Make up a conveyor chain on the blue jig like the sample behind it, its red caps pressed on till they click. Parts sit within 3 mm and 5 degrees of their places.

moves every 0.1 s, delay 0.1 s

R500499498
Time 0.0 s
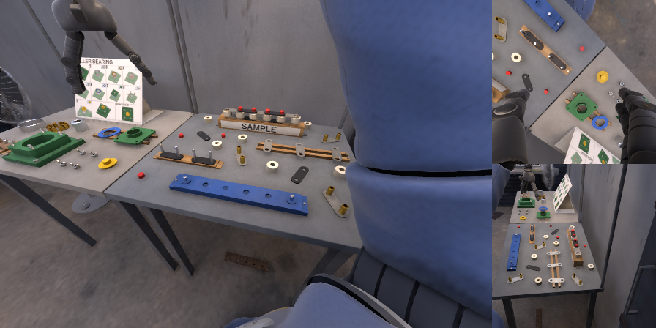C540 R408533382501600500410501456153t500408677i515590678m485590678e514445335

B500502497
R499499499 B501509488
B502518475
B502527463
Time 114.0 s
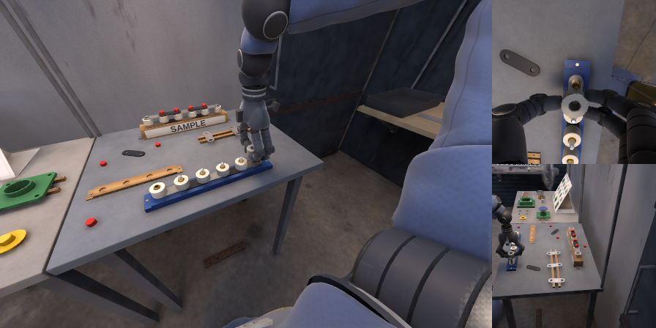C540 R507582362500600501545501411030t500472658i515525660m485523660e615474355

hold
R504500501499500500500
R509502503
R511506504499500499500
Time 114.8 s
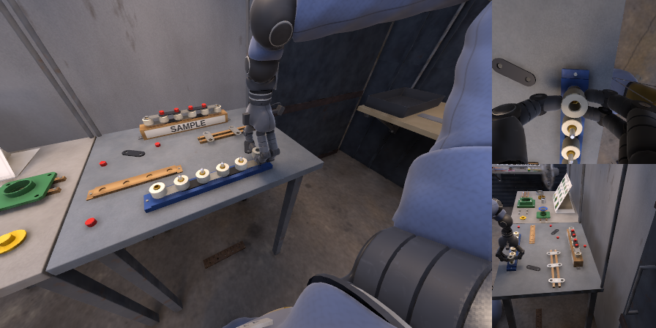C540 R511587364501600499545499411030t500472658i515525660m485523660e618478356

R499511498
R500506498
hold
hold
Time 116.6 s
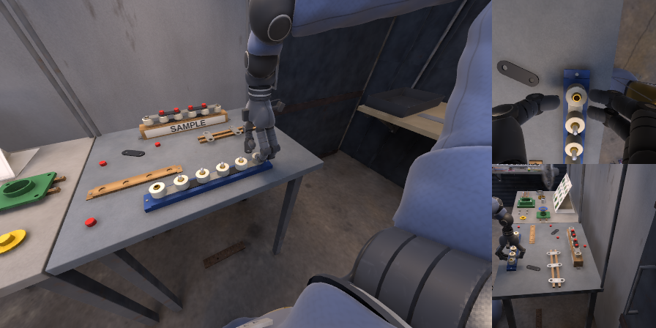C540 R511582366501600499542498409043t500466659i515532660m485532660e618477355

R485494540500527500500e484500511
R483501544500530500500e481504515
R483505544501531500500e479506517
R483507543501531500500e479507518
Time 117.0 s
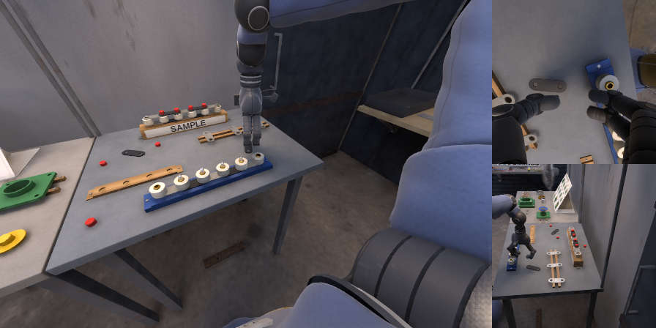C540 R504580383500600497502497400043t500466659i515532660m485532660e611475359

R483507544501532500500e478508519
R483509544502532500500e477510519
R483509544502531500500e477511518
R483509544502531500500e475511518
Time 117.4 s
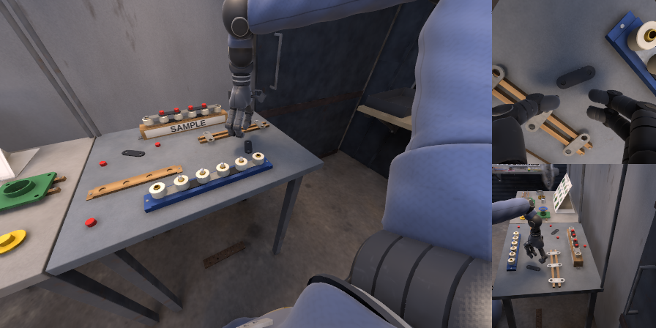C540 R497585403500600498456498410043t500466659i515532660m485532660e600478366

R483509542501530500500e475511518
R485508538501527500500
R488505531502522500500
R491503523502517500500
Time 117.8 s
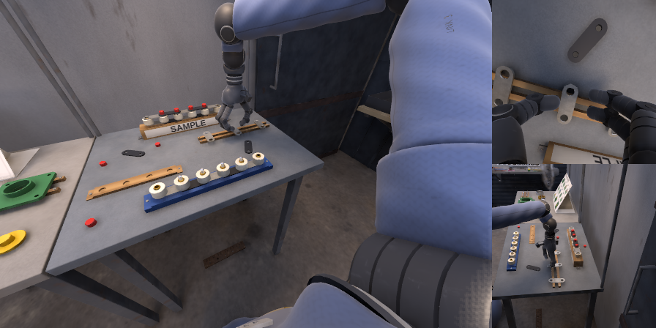C540 R490589421500600498422499437043t500466659i515532660m485532660e589482373

R494501513501510500500
R497500504501504500500
hold
hold
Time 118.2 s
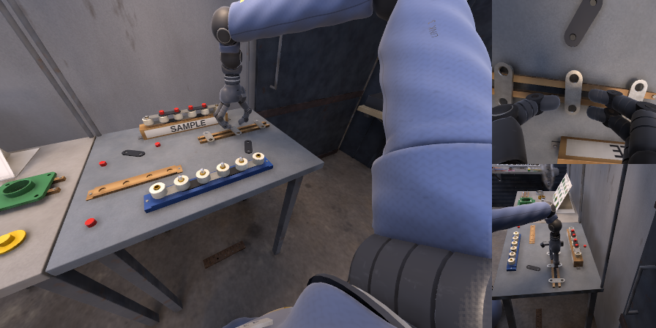C540 R488590426500600499415499448043t500466659i515532660m485532660e585484376

R500505499t500505500i500496500m500496500
R500512499t500503500i500499500m500499500
R500513499t500505499i500497499m500497499
R500509500501500500500t500499500i500499500m500499500e499504502
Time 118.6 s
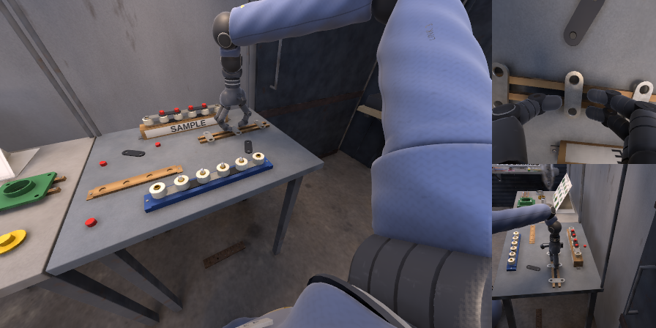C540 R488593426500600499415499448038t500470659i515530660m485530660e585486377

R500504499t500502499i500497499m500497499e499502501
Rt500500501i500498500m500498500
Rt500502500m500499500
Rt500500501m500499501
Rt500501499i500498500m500499500
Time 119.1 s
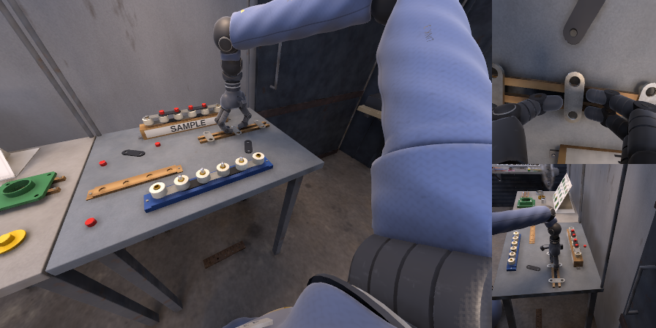C540 R488595426500600500415500448035t500471659i515528660m485528659e585486377

Rt500504500i500495500m500496500
Rm500495500
Rt500504500i500496500
Rt500503500i500495500m500496500
Rt500503500m500496500
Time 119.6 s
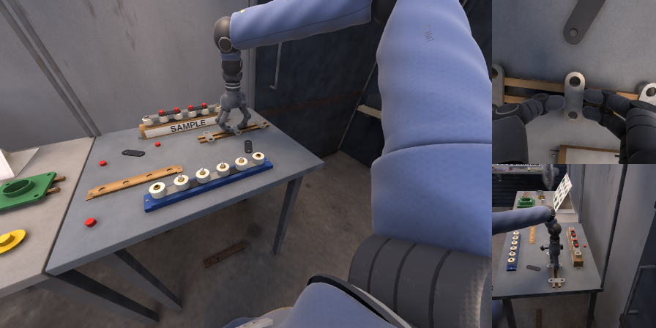C540 R488595426500600500415500448026t500475658i515523660m485524660e585486377

Rt500498500i500501500m500496500
Rt500500499i500499499m500499500
Rt500503498i500497499m500498499
Rt500507497i500495498m500497498
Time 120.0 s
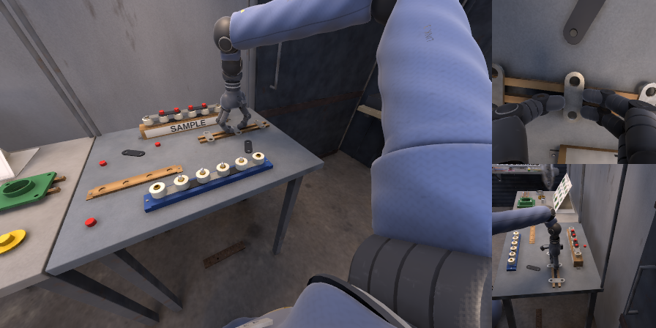C540 R488595426500600500415500448025t500474659i515522660m485521660e585486377

Rt500507497i500495498m500496498
Rt500508497i500493498m500494498
hold
Rm500494497
Ri500493497
hold
R500497499
R499494498500499500500
R497488494500497500500
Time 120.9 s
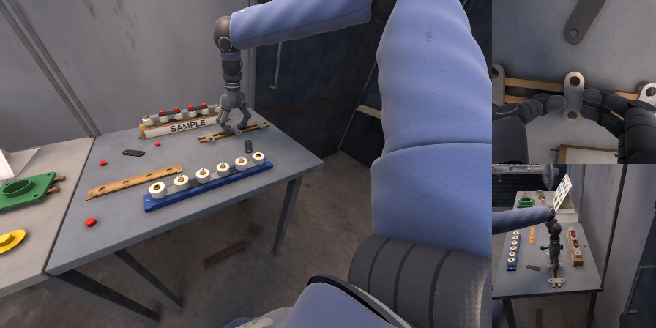C540 R488595426500600500415500447024t500475659i515521660m485521660e585486377

R494484487500495500500
R488484474500490500500
R483486462500484500500
R480487456501481500500e493486493
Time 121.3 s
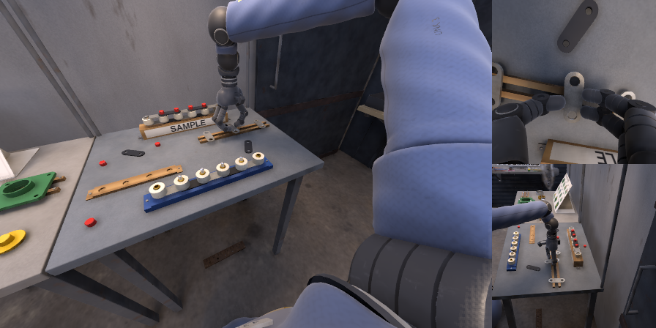C540 R485589418500600500422500438024t500475659i515521660m485521660e585483375

R478488452500479500500e491485492
R477489450500479500500e490488494
R478490452499479500500e489490495
R478490452499479500500e487489495
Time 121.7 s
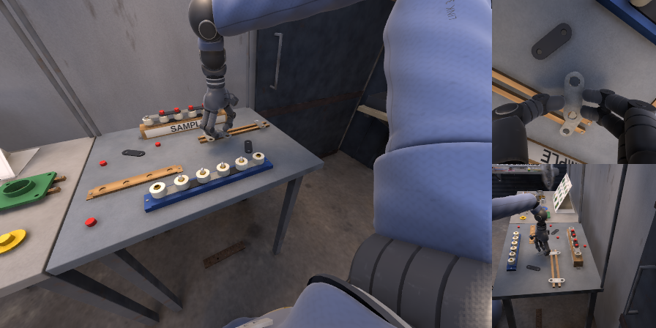C540 R476585398500600501445501417024t500475659i515521660m485521660e581476372

R478490451499479500500e486489495
R477490450499479500500e484489495
R477491451499479500500e483489494
R477492451499478500500e481489494
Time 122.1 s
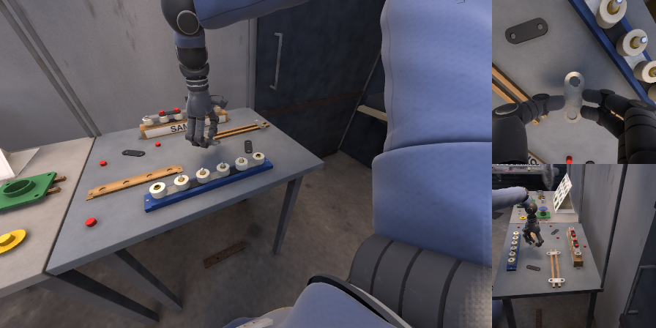C540 R466581377500600501474501403024t500475659i515521660m485521660e575470369

R478492451499479500500e481489494
R477492451499479501500e480489494
R477493451500479501500
R477494451500479500500
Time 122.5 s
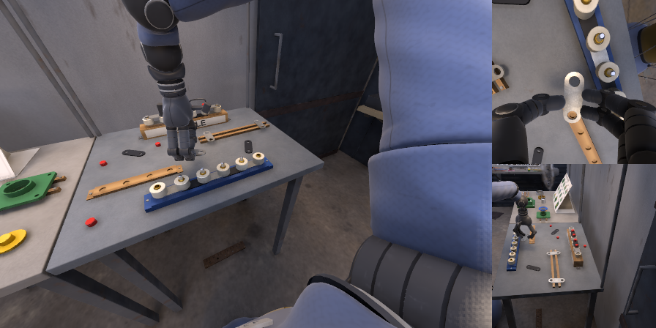C540 R457579356500600501506501400024t500475659i515521660m485521660e565464365

R477495451499479500500
R479496455499480500500e476492493
R481498460499483500500e478493493
R486501470499488500500e483497497
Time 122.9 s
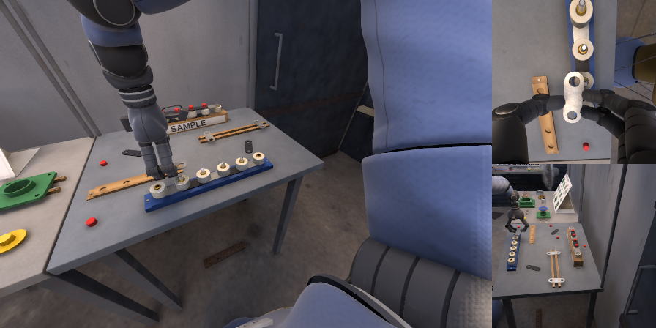C540 R448577336500600501536501407024t500475659i515521660m485521660e553459361

R491503480499492501500
R496502491499496501500
R498500497
hold
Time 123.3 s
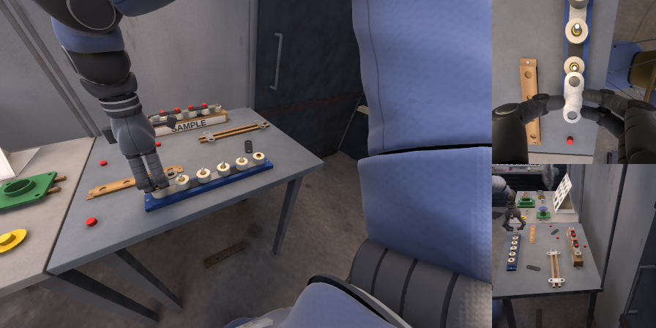C540 R445578329500600500546501411024t500475659i515521660m485521660e547457360

hold
R506499502
R512501505
R511506505
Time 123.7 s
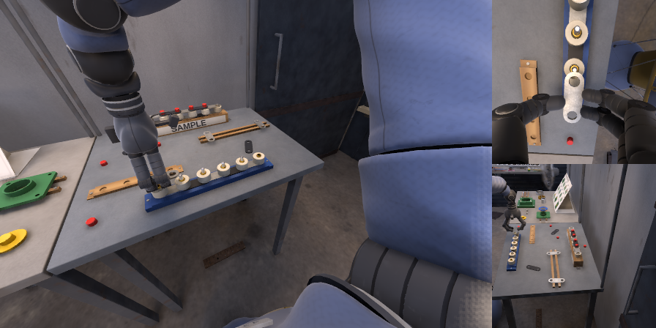C540 R447579330500600500546500411024t500475659i515521660m485521660e549458360

R507511503
R503513501
R500512499e496504504
R499507498e497501501
